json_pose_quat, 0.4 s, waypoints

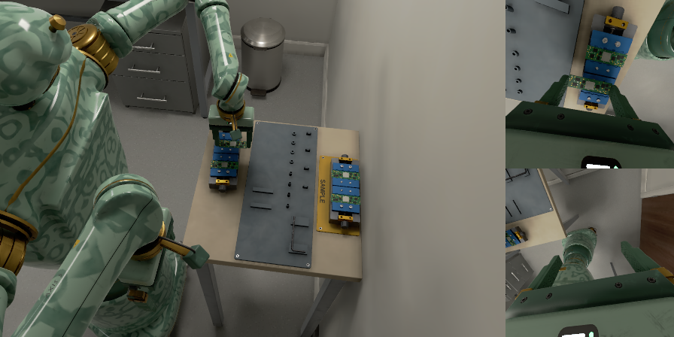R 348 -212 1155, 0 0 -100, 0 -100 0, 110. L 392 236 926, 0 -1 -100, -100 -7 0, 75. Base. Camera 525 -419 1804, -6 55 -83, 99 13 1
{"right": {"position": [0.348, -0.212, 1.155], "rotation": [0.001, -1.000, 0.000, 0.000], "gripper": 0.110}, "left": {"position": [0.392, 0.236, 0.926], "rotation": [0.001, 0.730, -0.683, 0.004], "gripper": 0.075}, "base": [0.000, 0.000, 0.000]}

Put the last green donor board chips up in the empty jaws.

{"right": {"rotation": [0.000, -1.000, 0.000, 0.000]}, "left": {"position": [0.370, 0.261, 0.911], "rotation": [-0.001, 0.733, -0.680, 0.000], "gripper": 0.072}}
